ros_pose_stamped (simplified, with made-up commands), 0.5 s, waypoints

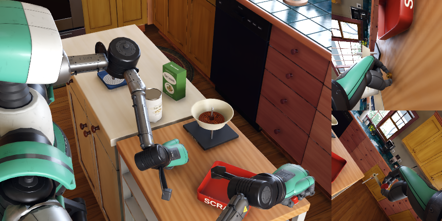R 594 -253 197, 44 0 -90, 78 50 38, 10, tips 17 32 124, 23 59 126, 6 56 125, -10 43 56, -22 41 51. L 413 107 14, -8 62 -78, -99 -13 -1, 8, tips 14 -32 125, 15 -66 127, 6 -43 74, -10 -40 67, -21 -39 59. Base. Camera 136 -771 922, 23 76 -61, 96 -29 0
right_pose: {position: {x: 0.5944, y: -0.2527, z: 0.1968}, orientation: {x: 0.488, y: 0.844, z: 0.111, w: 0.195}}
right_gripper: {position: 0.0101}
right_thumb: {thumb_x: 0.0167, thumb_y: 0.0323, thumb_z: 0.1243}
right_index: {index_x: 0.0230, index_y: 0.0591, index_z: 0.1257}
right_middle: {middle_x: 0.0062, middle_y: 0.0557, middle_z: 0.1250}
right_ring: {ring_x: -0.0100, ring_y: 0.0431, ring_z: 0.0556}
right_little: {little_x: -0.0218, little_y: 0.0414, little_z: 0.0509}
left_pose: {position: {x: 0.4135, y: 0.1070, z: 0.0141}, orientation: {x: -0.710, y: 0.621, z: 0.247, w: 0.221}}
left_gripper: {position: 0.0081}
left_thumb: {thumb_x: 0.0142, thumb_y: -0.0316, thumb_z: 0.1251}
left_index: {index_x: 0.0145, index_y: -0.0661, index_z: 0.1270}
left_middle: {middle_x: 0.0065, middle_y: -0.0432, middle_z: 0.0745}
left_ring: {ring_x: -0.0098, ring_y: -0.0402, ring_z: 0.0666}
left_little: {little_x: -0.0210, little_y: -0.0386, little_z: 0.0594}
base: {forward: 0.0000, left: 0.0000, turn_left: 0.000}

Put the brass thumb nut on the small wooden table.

right_pose: {position: {x: 0.5946, y: -0.2522, z: 0.1972}, orientation: {x: 0.488, y: 0.844, z: 0.111, w: 0.195}}
right_gripper: {position: 0.0000}
right_thumb: {thumb_x: 0.0167, thumb_y: 0.0593, thumb_z: 0.1133}
right_index: {index_x: 0.0202, index_y: 0.0408, index_z: 0.1177}
right_middle: {middle_x: 0.0055, middle_y: 0.0454, middle_z: 0.1199}
right_ring: {ring_x: -0.0102, ring_y: 0.0434, ring_z: 0.0554}
right_little: {little_x: -0.0214, little_y: 0.0414, little_z: 0.0509}
left_pose: {position: {x: 0.4116, y: 0.1078, z: 0.0116}, orientation: {x: -0.709, y: 0.623, z: 0.250, w: 0.218}}
left_gripper: {position: 0.0000}
left_thumb: {thumb_x: 0.0168, thumb_y: -0.0498, thumb_z: 0.1185}
left_index: {index_x: 0.0182, index_y: -0.0439, index_z: 0.1193}
left_middle: {middle_x: 0.0065, middle_y: -0.0434, middle_z: 0.0702}
left_ring: {ring_x: -0.0097, ring_y: -0.0402, ring_z: 0.0619}
left_little: {little_x: -0.0201, little_y: -0.0395, little_z: 0.0553}
base: {forward: -0.0001, left: 0.0000, turn_left: 0.000}
